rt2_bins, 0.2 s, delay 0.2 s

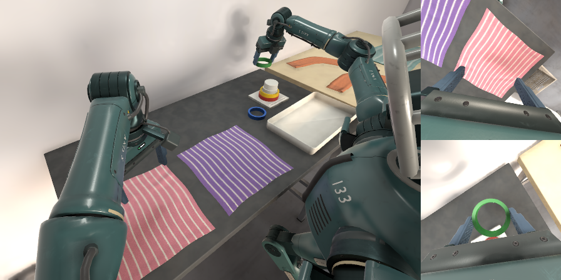R 515 -619 124, 28 -24 -93, -64 -77 1, 77. L 476 182 157, 0 0 -100, 0 100 0, 110. Base. Camera 195 358 540, 39 -63 -68, -85 -53 0

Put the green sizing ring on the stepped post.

0 106 155 128 128 128 131 101 128 128 128 128 128 128 0 128 128 128
